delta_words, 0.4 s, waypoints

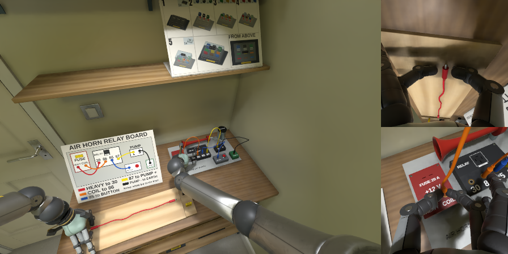R -46 732 594, 8 65 76, 100 -4 -7, 2, tips 0 -10 144, 23 77 145, 0 10 145, -23 78 145. L -428 781 234, 22 98 4, -35 4 94, 21, tips 0 20 129, 23 -99 132, 0 -18 131, -23 -102 129. Base. Camera 792, 0 64 77, 100 0 0

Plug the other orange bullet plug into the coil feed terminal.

R right 1 down 8 away 1 tipaway 0 close 2t500518491i500501500m500469482r500500500 L down 2 near 1 tipaway 0 open 1t500501501i500496496m500500500r500500500 B500500500
